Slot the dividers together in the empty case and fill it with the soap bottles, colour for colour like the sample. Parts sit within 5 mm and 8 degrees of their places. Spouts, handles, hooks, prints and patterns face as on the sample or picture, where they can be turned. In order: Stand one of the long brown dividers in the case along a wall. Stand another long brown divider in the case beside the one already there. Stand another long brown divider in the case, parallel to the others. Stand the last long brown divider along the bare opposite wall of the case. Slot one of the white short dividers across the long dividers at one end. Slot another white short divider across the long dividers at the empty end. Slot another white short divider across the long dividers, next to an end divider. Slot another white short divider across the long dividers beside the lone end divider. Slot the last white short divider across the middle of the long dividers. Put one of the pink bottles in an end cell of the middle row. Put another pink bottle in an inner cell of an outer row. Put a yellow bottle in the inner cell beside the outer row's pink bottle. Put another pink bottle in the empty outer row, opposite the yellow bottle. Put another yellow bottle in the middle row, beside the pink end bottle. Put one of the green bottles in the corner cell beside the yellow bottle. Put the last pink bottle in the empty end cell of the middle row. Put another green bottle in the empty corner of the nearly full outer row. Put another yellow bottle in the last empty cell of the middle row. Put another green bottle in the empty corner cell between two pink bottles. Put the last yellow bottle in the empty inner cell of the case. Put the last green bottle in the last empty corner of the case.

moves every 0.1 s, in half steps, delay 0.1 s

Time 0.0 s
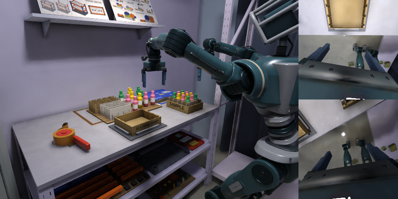C517 R588557538499600500587501549110e659519558 L505556495499600501587500549110e523501421

hold
B500500502
B502500507
B504499514
B505499521
B507499527
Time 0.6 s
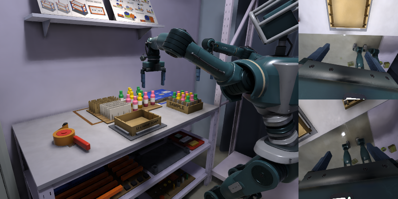C517 R585557537499600500585501552110e656519559 L504556492499600500586500551110e523501420

B509499534
B510498540
B512498546
B513498552
B514498557
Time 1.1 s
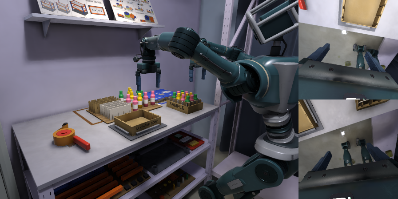C517 R571557532499600500577501564110e639519565 L497556475499600500577500564110e527501408

B516498561
B517497566
B518497570
B519498573
B520498577
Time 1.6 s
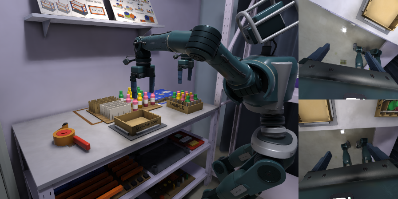C517 R549557519500600500558501581110e608519568 L492556446499600500559500581110e537501388

B520497580
B520497581
B521498582
B521498583
B521497584
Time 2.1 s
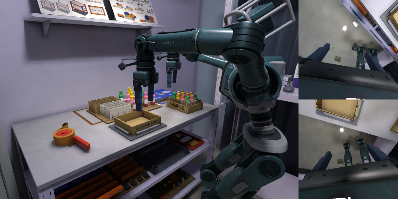C517 R528557496500600500530501595110e570519561 L496556409499600500531500595110e556501368

B521497582
B521497581
B521498580
B520498577
B519498575
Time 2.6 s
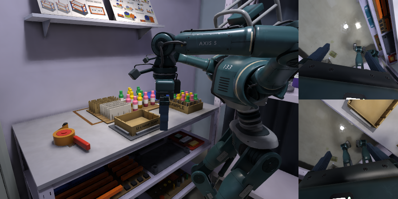C517 R514557468500600499499501600110e534519542 L511556375499600500500500600110e581501355

B518497571
B517497568
B516498564
B515498559
B514498555
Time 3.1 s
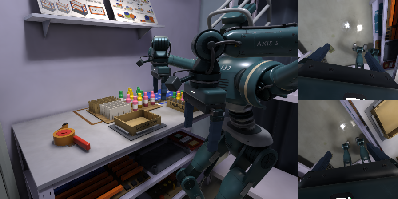C517 R510557442500600500473500596110e509519518 L531556351499600500474500597110e605501350

B513498549
B511498543
B509498537
B508499531
B506499524
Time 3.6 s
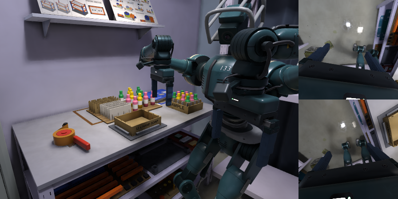C517 R511557425500600500457500590110e497519498 L548556339499600499458500591110e621501351

B504499517
B502500510
hold
hold
hold
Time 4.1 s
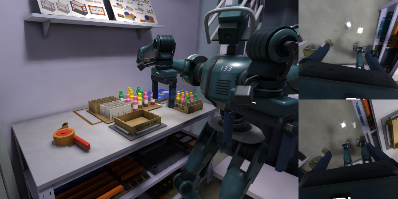C517 R512557420500600499453501588110e493519491 L553556336499600499454500589110e626501351

hold
R500506500 L500506500
R500520500e500518500 L500520500e500518500
R500536500e500536500 L500536500e500536500
R500546500e500546500 L500546500e500546500
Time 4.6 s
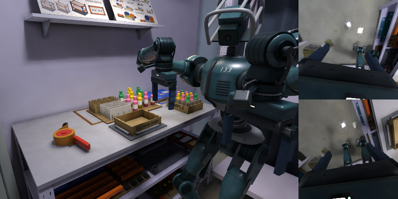C517 R512561420500600499453501588110e493520492 L553559336499600499454500589110e626503351

R500548500e500546500 L500548500e502546499
R500546500e500544500 L500546500e502544499
R500536500e502538499 L500538500e500540500
R500522500e502528499 L500522500e500530503
hold
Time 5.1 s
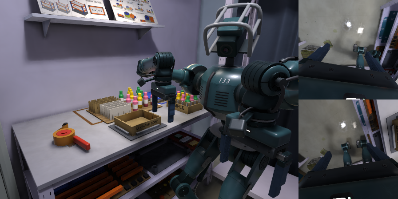C517 R512572420500600499453501588110e493533492 L553571336500600499454500589110e626515351

hold
hold
hold
hold
R493496510500506500460e498486514
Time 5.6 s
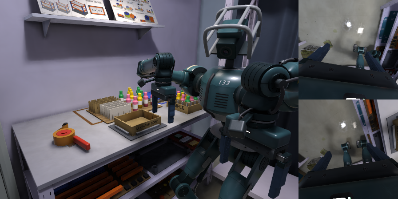C517 R512572420500600499453501588110e494534492 L552571336499600499454500589110e626516351

R486492524500514500460e496474534
R475492542499522498460e488484550
R466496557497530500460e482496565
R462502565497534500460e482502572
R459504567499536498460
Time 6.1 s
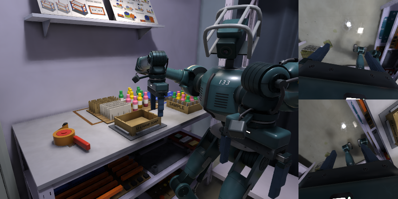C517 R506571430500600498471502596072e491531502 L552571336499600499454500589110e626516351

R457506569500536500460
R460506569500536500460
R460508569498536501463
R459508567498536501500
R457508569499536498500
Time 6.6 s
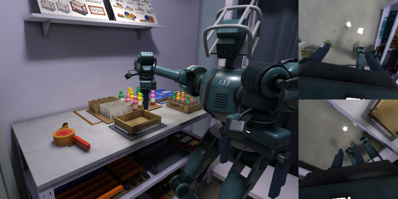C517 R494573449499600496506504600027e488533523 L553571336499600499454500589110e626516351

R457508569499536498500
R459510567498536501500e513506569
R460510569498536501500
R458508570498538501500
R457510569500538500500
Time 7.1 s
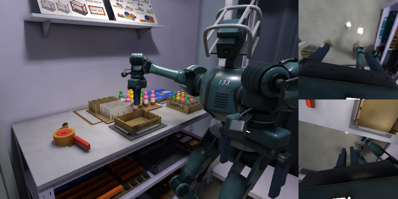C517 R482575468498600495540506592013e491536543 L553571336499600499454500589110e626516351

R459510567500536500500
R457510569498536501500
R458512570500536503500
R460512569500536503500
R459510567498536501500
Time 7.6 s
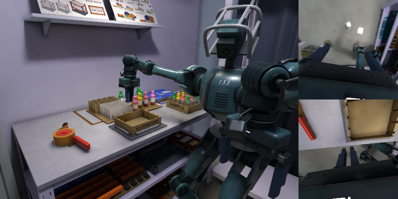C517 R470578487495600495569507572013e496541558 L553571336499600499454500589110e626516351

R457510569498536501500
R457512569500536503500
R458512570501536502500e524504532
R458512570500536500500
R457510569500536503500
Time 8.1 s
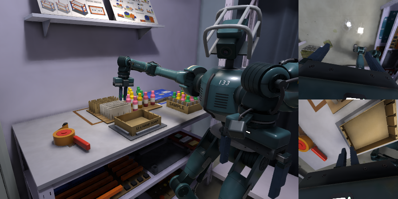C517 R458581507492600496589508544013e503544569 L553571336500600499454500589110e626516351

R459512567500538503500
R459514567500538503500
R457514569500536503500
R458512570501536502500
R460512569501536502500
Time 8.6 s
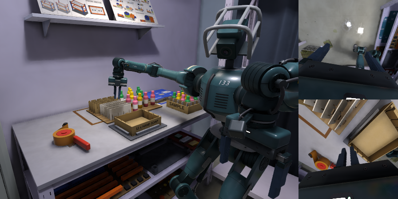C517 R446585526489599499599511510013e508547574 L553571336499600499454500589110e626517351

R460514569500536503500
R458514570500536503500
R457514569501536502500
R459514567501536502500
R459516567502536503500
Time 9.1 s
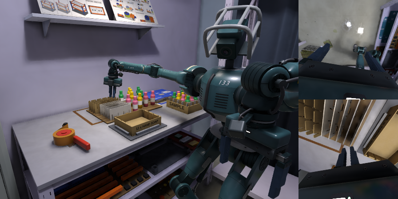C517 R435589545489599503596512475013e508549575 L553571336499600499454500589110e626517351

R458516570502536503500
R458516570501536502500
R460518569501536502500
R459520567502536503500
R459520565502534503500
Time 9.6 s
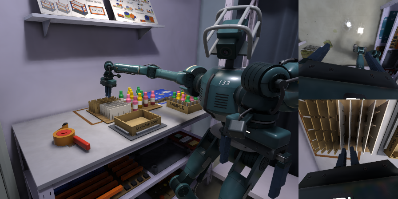C517 R423593565489599508582514444013e504549571 L553571336499600499454500589110e626517351

R462520559501532502500
R473520544501524502500
R482516526501514502500
R491510512501506502500
hold
